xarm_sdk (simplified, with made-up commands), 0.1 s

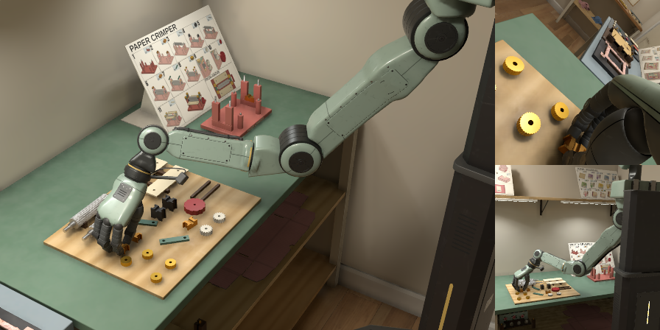R 552 496 30, 14 2 -99, -13 99 0, 14, tips 20 40 148, 28 74 150, 5 74 150, -16 70 145. Base. Camera -439 1326 1099, 50 -67 -55, -79 -62 3
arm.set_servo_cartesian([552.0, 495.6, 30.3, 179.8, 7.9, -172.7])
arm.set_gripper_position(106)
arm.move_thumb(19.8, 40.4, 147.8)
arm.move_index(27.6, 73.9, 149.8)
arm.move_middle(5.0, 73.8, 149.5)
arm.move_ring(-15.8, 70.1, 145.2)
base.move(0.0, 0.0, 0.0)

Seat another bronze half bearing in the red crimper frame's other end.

arm.set_servo_cartesian([551.9, 495.4, 30.0, 179.8, 7.9, -172.7])
arm.set_gripper_position(0)
arm.move_thumb(20.5, 49.0, 145.7)
arm.move_index(26.5, 68.2, 148.5)
arm.move_middle(5.0, 71.0, 148.8)
arm.move_ring(-15.8, 69.6, 145.2)
